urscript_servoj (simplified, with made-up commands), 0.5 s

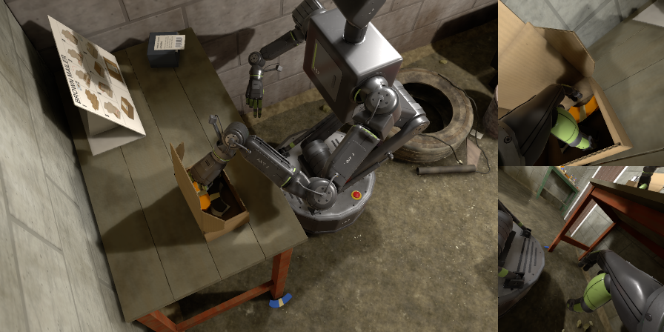R joints -36 30 13 89 105 -62 -110, 202 -297 498, 19 32 -93, 45 81 37, 70, tips 15 4 124, 24 89 125, 6 89 126, -10 40 66, -21 39 59. L joints 66 26 -55 95 32 -93 55, 592 124 850, 8 1 -100, -99 -11 -8, 90, tips 15 6 124, 24 -99 125, 7 -100 125, -10 -40 66, -22 -39 60. Torso joints 272. Base. Camera 685 728 1995, -19 -45 -87, -91 42 -2
right: servoj([-0.6335, 0.5254, 0.2271, 1.5600, 1.8346, -1.0889, -1.9175])
right: rq_move(69)
right: set_thumb([0.015, 0.004, 0.124])
right: set_index([0.024, 0.089, 0.125])
right: set_middle([0.006, 0.089, 0.126])
right: set_ring([-0.010, 0.040, 0.066])
right: set_little([-0.021, 0.039, 0.059])
left: servoj([1.1529, 0.4515, -0.9520, 1.6553, 0.5613, -1.6197, 0.9600])
left: rq_move(15)
left: set_thumb([0.015, 0.006, 0.124])
left: set_index([0.024, -0.099, 0.125])
left: set_middle([0.007, -0.100, 0.125])
left: set_ring([-0.010, -0.040, 0.066])
left: set_little([-0.022, -0.039, 0.060])
set_torso([0.272])
set_base([0.000, 0.000, 0.0000])

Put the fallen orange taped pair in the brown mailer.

right: rq_move(70)
right: set_thumb([0.015, 0.005, 0.125])
right: set_middle([0.006, 0.089, 0.125])
right: set_ring([-0.010, 0.040, 0.065])
left: servoj([1.1751, 0.4024, -0.9526, 1.6044, 0.5490, -1.7059, 1.0251])
left: rq_move(14)
left: set_ring([-0.010, -0.040, 0.065])
left: set_little([-0.021, -0.039, 0.059])
set_base([0.000, 0.000, -0.0001])
